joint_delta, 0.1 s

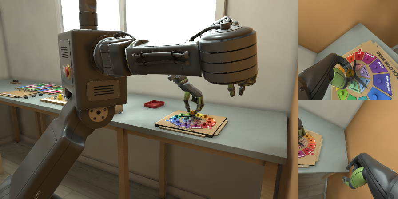R joints 98 80 -83 128 72 -76 50, 427 -310 221, 1 0 -100, 100 0 1, 13, tips 15 27 124, 15 67 125, 7 44 74, -10 40 66, -22 39 60. L joints 93 27 -110 96 75 -36 26, 506 -2 66, 0 -1 -100, -61 80 0, 19, tips 14 -29 124, 24 -63 126, 6 -63 125, -10 -43 56, -22 -42 51. Torso joints 387. Base. Camera -198 -805 372, 48 84 -23, 87 -50 0

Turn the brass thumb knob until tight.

R494502496502492507503499t500500500i500500500m500500500r500500500l500500500 L457499545432696489156486t503478493i498513496m500508497r500500500l500500500 T505 B500500500
